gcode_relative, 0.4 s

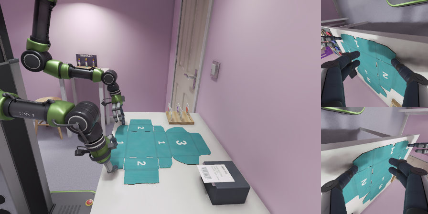R 364 -149 866, 22 66 -72, -20 75 63, 71, tips 0 -47 146, 12 40 147, -12 40 147. L 362 129 866, 22 -66 -72, 19 75 -63, 71, tips 0 47 146, 12 -41 147, -12 -41 147. Base. Camera 455 -699 1304, 12 91 -39, 99 -10 7

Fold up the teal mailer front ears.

T1 G91 G1 X0.6 Y13.9 Z25.3 A0.0 B0.0 C0.0 S59.4
T1 M100 (thumb) 0.0 3.1 -0.3
T2 G91 G1 X1.0 Y-13.9 Z25.2 A0.0 B0.0 C0.0 S60.8
T2 M100 (thumb) 0.0 -3.9 -0.1
